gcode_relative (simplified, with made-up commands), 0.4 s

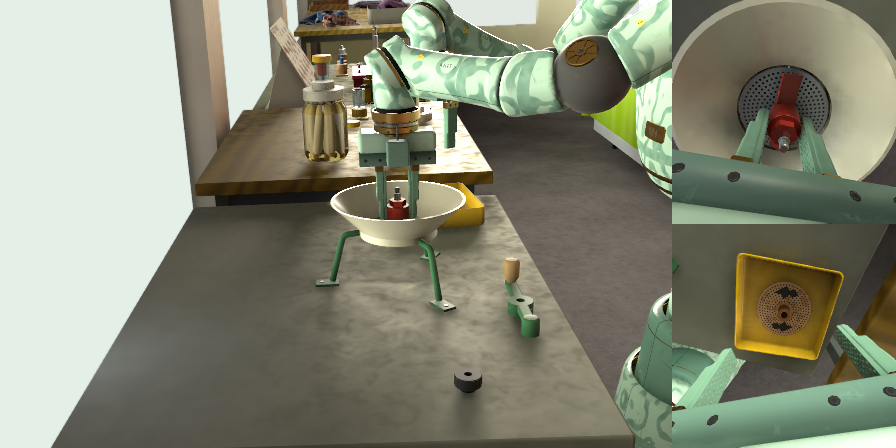R 422 -325 154, 0 0 -100, 42 -91 0, 110. L 529 -20 117, 0 0 -100, -100 10 0, 32. Base. Camera 697 1125 494, -6 -94 -32, -100 8 -5

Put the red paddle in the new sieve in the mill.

T2 G91 G1 X1.0 Y-0.8 Z2.7 A0.0 B0.0 C0.0 S46.5
